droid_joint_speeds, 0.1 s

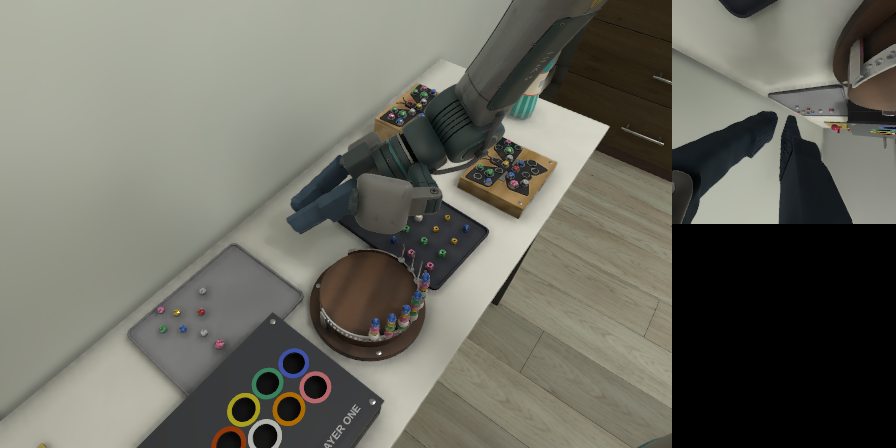R joints 39 54 105 92 56 -148, 612 -201 79, 69 51 -51, -53 84 12, 10. Torso joints 103. Base. Camera 410 145 565, 25 -58 -78, -92 -39 0

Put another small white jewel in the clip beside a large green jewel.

[-0.41, 0.22, -0.53, -0.40, 0.02, 0.47, 0.88, 0.000, 0.000, 0.000, 0.00]
